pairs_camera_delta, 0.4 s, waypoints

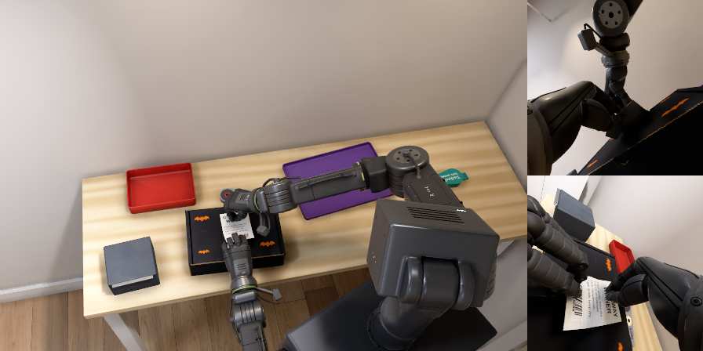R -78 111 1303, -14 51 85, -92 -39 8, 0, tips 12 34 105, 18 42 105, 3 41 105, -10 42 102, -23 44 92. L -62 164 1260, -20 -40 89, 8 90 42, 0, tips 13 -35 104, 18 -44 105, 3 -43 105, -10 -38 101, -23 -40 92. Base. Camera 2054, 4 -55 -83

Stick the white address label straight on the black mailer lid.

R: position x=+0 y=+0 z=+0 thumb thumb_x=+1 thumb_y=+4 thumb_z=-1 index index_x=+0 index_y=-3 index_z=-1 middle middle_x=+0 middle_y=-1 middle_z=-1 ring ring_x=+0 ring_y=+0 ring_z=+0 | L: position x=+0 y=+0 z=+0 thumb thumb_x=+2 thumb_y=-17 thumb_z=-7 index index_x=-2 index_y=+11 index_z=-5 middle middle_x=+1 middle_y=+7 middle_z=-4 little little_x=+0 little_y=+0 little_z=+0 | base forward=+0 left=+0 turn_left=+0.0
